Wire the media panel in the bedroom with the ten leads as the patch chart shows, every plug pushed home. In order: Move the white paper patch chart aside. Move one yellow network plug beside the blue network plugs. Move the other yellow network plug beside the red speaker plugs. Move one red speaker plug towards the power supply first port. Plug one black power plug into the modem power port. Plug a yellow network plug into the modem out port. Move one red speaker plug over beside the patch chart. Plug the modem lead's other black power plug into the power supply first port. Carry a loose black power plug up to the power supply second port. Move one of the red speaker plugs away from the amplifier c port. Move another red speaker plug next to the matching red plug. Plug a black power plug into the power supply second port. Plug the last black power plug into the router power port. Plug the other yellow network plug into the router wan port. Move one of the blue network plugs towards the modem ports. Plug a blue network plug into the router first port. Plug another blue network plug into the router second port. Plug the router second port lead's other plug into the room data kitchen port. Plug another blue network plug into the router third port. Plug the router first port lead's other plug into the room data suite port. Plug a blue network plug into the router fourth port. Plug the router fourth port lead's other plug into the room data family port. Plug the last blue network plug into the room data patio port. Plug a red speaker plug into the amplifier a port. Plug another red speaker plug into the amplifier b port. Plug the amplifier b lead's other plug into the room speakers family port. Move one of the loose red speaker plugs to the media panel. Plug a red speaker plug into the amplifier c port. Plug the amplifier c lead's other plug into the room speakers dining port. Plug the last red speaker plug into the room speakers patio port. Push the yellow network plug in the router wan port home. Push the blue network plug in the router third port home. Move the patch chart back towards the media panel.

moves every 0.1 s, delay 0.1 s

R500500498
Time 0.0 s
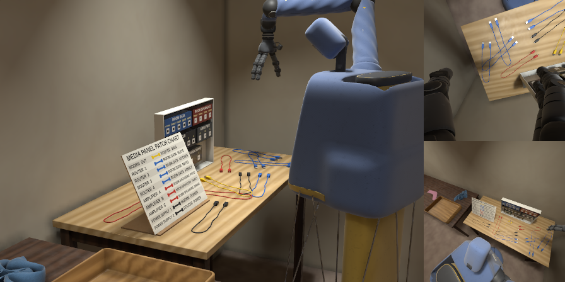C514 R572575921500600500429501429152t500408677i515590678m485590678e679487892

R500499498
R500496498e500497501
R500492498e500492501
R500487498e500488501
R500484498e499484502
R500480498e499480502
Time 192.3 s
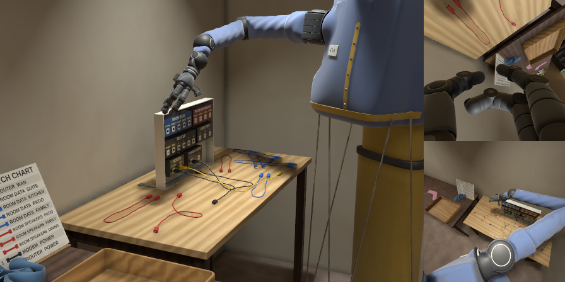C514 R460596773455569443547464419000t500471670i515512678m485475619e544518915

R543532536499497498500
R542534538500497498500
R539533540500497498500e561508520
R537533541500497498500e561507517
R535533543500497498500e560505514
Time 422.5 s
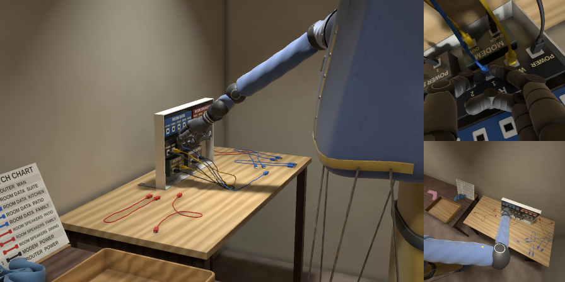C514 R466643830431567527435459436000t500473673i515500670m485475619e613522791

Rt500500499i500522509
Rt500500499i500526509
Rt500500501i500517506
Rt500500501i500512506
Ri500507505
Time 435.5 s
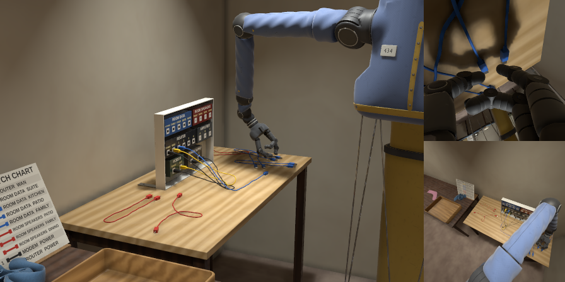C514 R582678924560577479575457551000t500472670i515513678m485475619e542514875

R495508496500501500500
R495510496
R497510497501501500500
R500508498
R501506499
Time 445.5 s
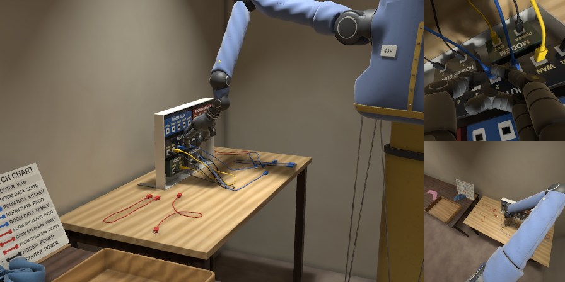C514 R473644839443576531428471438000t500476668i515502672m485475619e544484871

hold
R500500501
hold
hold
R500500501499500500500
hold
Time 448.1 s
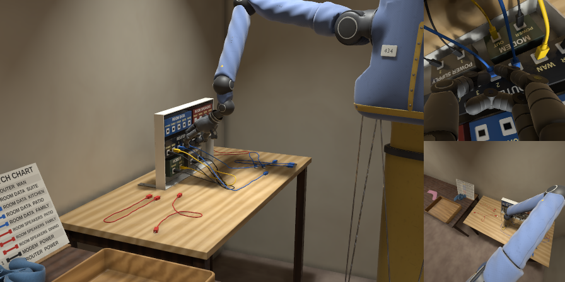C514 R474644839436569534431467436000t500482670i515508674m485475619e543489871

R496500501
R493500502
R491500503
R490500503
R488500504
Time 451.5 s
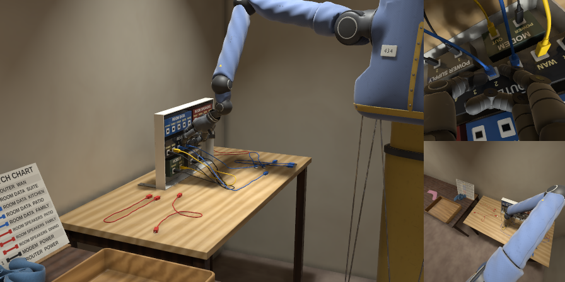C514 R471643840436569534431467436000t500476667i515515678m485475619e543488871

Ri500494499
Ri500493498
Ri500496498
Ri500501499
R503500498i500503500
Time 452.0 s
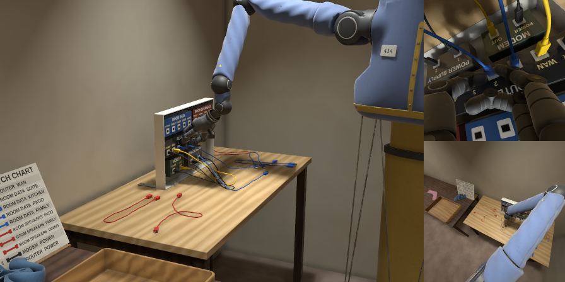C514 R471644840436568534430467436000t500476667i515509677m485475619e543488871

R513499494i500504501
R525498489
R537494483
R545490479
R549486477
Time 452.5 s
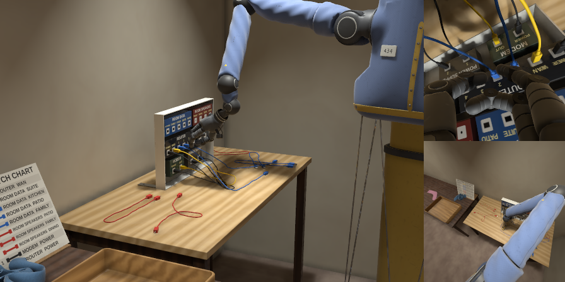C514 R485641834436569534431467436000t500476667i515512677m485475619e543488872

R548486477i500500501
R540488480
R532491484
R523494489
R515496493
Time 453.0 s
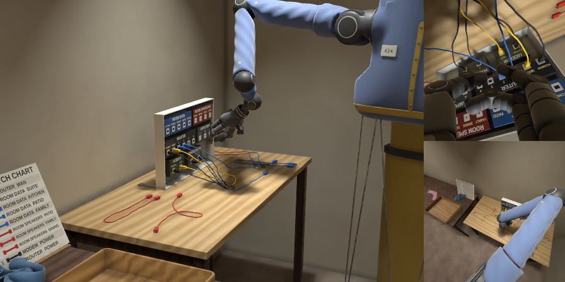C514 R504635825436569533431466436000t500477667i515513678m485475619e542496872

R508498496
hold
R502500499
hold
hold
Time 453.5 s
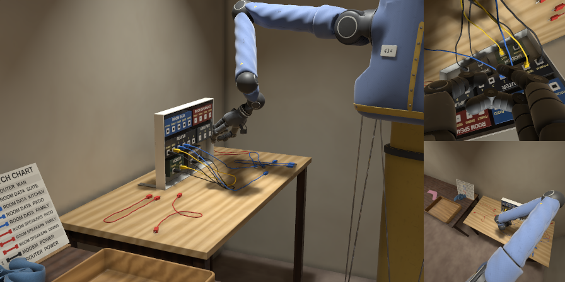C514 R505635824436569534430467436000t500477667i515513678m485475619e541500872

hold
R503500498
R503500497
hold
hold
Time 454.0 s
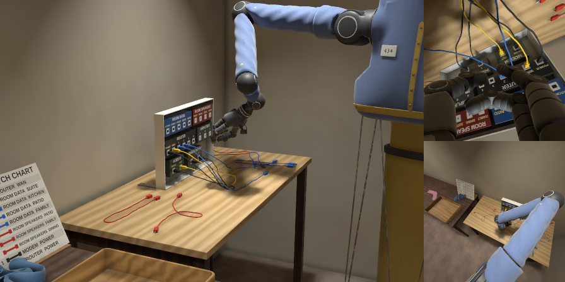C514 R505635824436569534430467436000t500477667i515513678m485475619e541501872

hold
R503499498 B499497505
B495490518
B492481534
R501501501500500500500 B489474545
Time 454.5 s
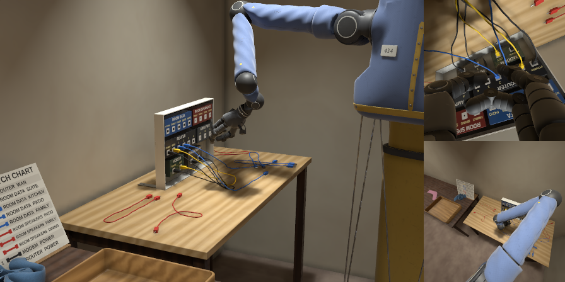C514 R502634819434568532433467434000t500477667i515513678m485475619e538501871

R500502501 B489473548
B491477541
B494486525
hold
hold
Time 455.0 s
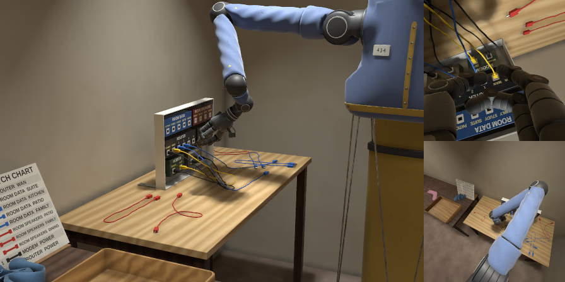C514 R489636805431569523442467426000t500477667i515513678m485475619e517501858

hold
R503501498
hold
hold
R502499500
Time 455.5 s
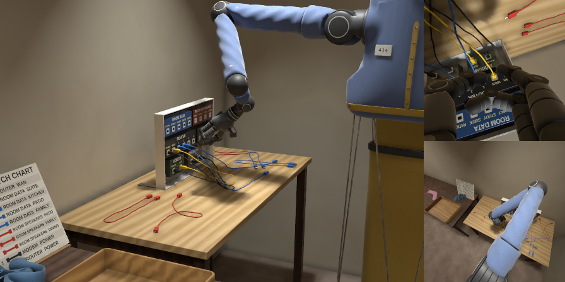C514 R490635804431568523442467426000t500477667i515513678m485475619e517501858

hold
hold
hold
R506501500500497500500
R508501502500495500500
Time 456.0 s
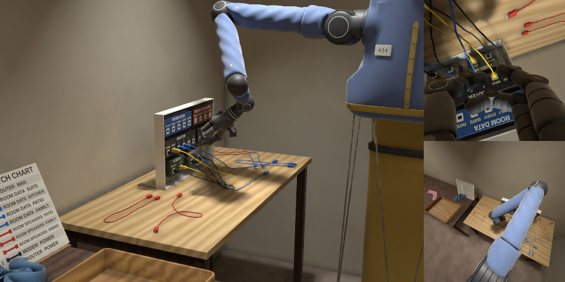C514 R490635804431568522443467425000t500477667i515513678m485475619e517499858

R509499504499494500500e510457504
R510500503499494499500e512456504
R509498503499494499500e512456502
R509498503499494499500e511461500
R508498502499493499500e511466501
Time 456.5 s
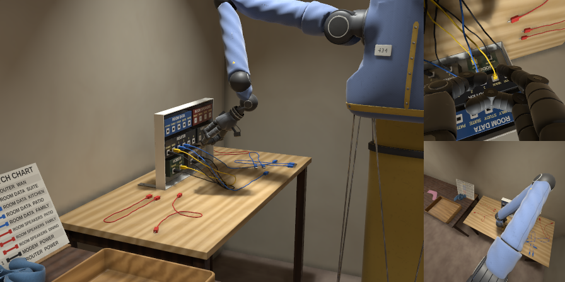C514 R493635806429568516450467420000t500477667i515513678m485475619e521486859

R507498503499493499500e509473500
R506498503499493500500e505480499
R506498504499493500500e504487500
R505498505499494500500e504492501
R505498505499494500500e504495503
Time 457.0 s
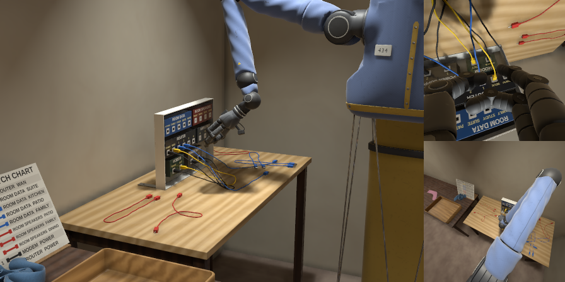C514 R496635808428569508459467415000t500477667i515512678m485475619e524476859

R506499505499493500500e503499503
R506499505499493500500e504501504
R506500505499494501500e502502505
R508500506499492501500e504504507
R514501512499485500500e507500510
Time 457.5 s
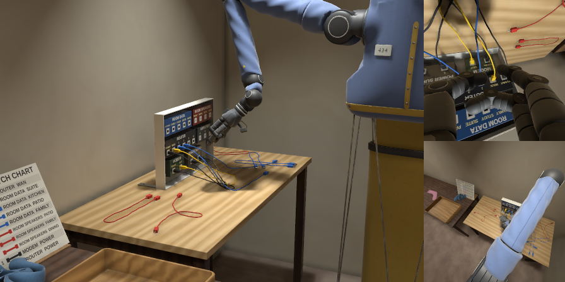C514 R499634811428570498470466411000t500477667i515512678m485475619e526476862

R520501518499479500500
R523500523499475500500
R525501525499471500500
R525501525498469499500
R525502526498469499500
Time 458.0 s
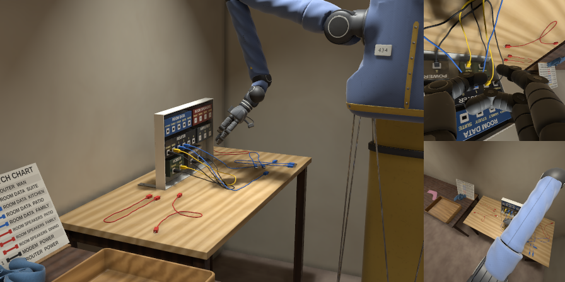C514 R510634821438570466512465407000t500477667i515512678m485475619e527473863

R525503526499469498500
R525504526500469498500
R524504526500469498500
R524505525500469498500
R523505525500469498500
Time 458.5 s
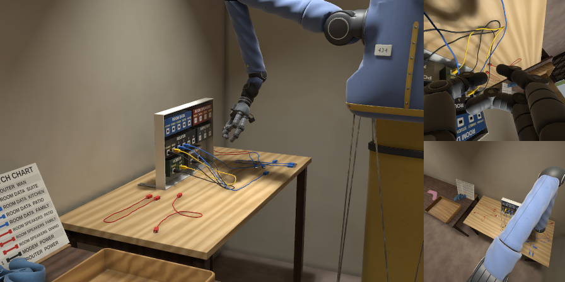C514 R521635833463571441554465424000t500477667i515512678m485475619e526473860

R523506525500469498500
R522506525500469497500
R522507524501469497500
R521507524502469498500
R521507524502469498500
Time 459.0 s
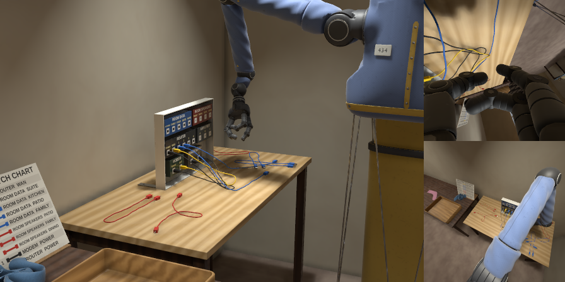C514 R534638845502572431586463464000t500477667i515512678m485475619e523476858

R521507524502469498500
R521508523502469498500
R520509523502469498500
R520509523503469499500
R520509523503469499500e490499482
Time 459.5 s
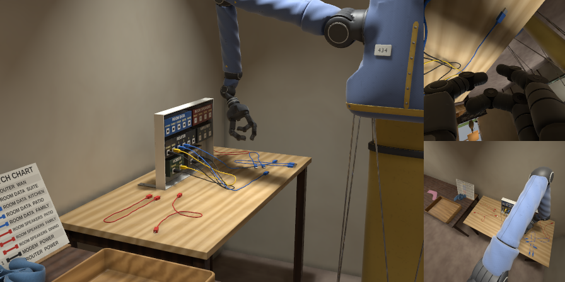C514 R546642859541574446591463518000t500477667i515512678m485475619e517478849

R520509523503469499500e495495488
R520509523503468499500e497495491
R520510523504468500500e496496490
R520510523504468500500e496499492
R520510523504468500500e493504489
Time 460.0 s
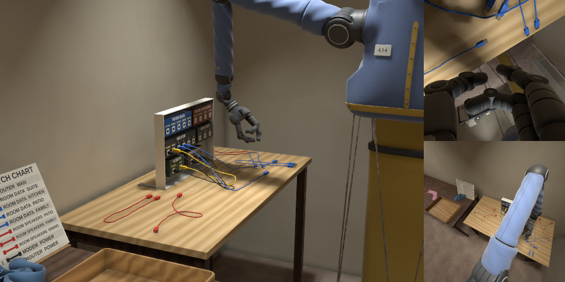C514 R555646871561575474572462558000t500477667i515512678m485475619e516475845

R520510523504468500500e489509484
R520510524504468501500
R521511524503468501500
R521511524503468501500
R521512525503468501500
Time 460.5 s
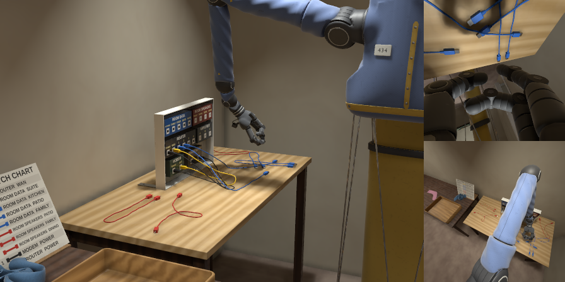C514 R566652885563576516526460588000t500477667i515512678m485475619e510480837

R521512525503468502500
R521513525502468502500
R520513525502468502500
R520513526502469503500
R521514526502469503500
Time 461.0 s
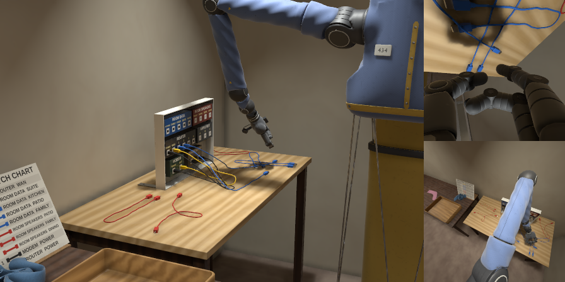C514 R575659899543577548477459588000t500477667i515512678m485475619e509491839

R520516526501468503500
R519519527501468503500
R517524523501473502500
R512532516501481502500
R507531509501489502500
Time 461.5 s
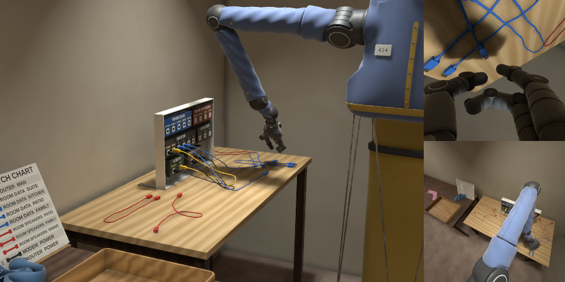C514 R582669911516578561441458569000t500477667i515512678m485475619e512505850

R504524504
R501514500500498501500
R500506499
hold
hold
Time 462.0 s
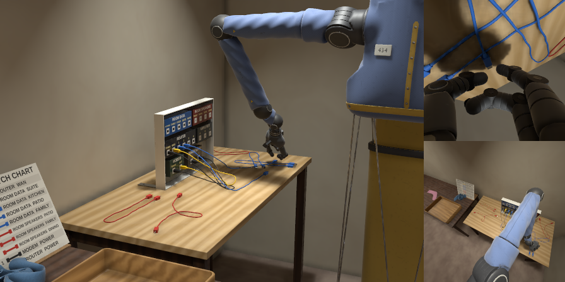C514 R583678913511578562437457565000t500477667i515512678m485475619e516516858

hold
hold
R500501500
R499501500
hold
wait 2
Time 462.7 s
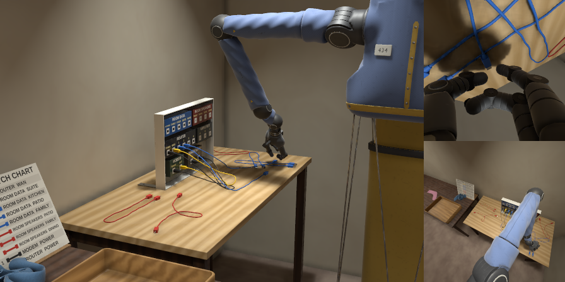C514 R583678913510578562437457565000t500477667i515512678m485475619e516516858

Rt500495503
hold
hold
Rt500498501
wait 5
R499505498
R497509497501501500500
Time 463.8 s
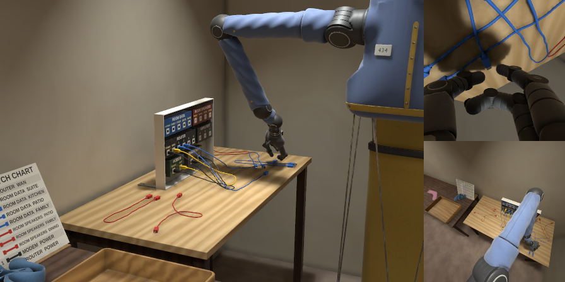C514 R583678913510578562437457565000t500471670i515512678m485475619e517516858

R497511497
R498511498
R501509498
R501506499
R501503499500500501500
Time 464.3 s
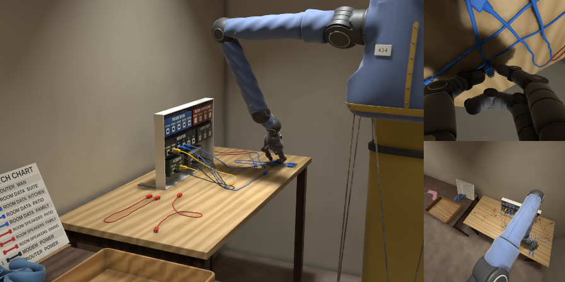C514 R582683912511577563438456565000t500472670i515512678m485475619e518519860

hold
R500502500
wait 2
Rt500500499
R501502501t500499500
hold
